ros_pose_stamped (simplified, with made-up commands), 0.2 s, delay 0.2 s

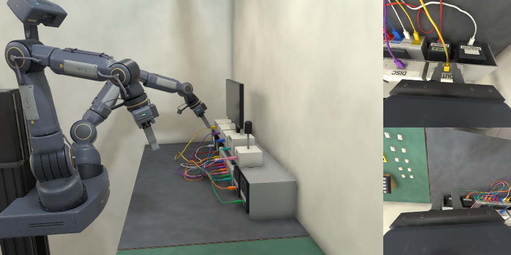R 398 -307 274, 30 6 -95, -21 98 0, 20. L 648 420 168, 51 0 -86, 0 100 0, 23. Base. Camera 448 -1214 521, 7 97 -22, 100 -8 -4
right_pose: {position: {x: 0.3976, y: -0.3072, z: 0.2736}, orientation: {x: -0.104, y: 0.983, z: 0.016, w: 0.154}}
right_gripper: {position: 0.0199}
left_pose: {position: {x: 0.6482, y: 0.4204, z: 0.1682}, orientation: {x: 0.000, y: 0.964, z: 0.002, w: 0.267}}
left_gripper: {position: 0.0229}
base: {forward: 0.0000, left: 0.0000, turn_left: 0.000}

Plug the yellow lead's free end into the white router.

right_pose: {position: {x: 0.3972, y: -0.3074, z: 0.2737}, orientation: {x: -0.104, y: 0.983, z: 0.016, w: 0.153}}
left_pose: {position: {x: 0.5685, y: 0.4216, z: 0.2080}, orientation: {x: -0.002, y: 0.969, z: -0.001, w: 0.248}}
base: {forward: 0.0002, left: 0.0001, turn_left: 0.000}
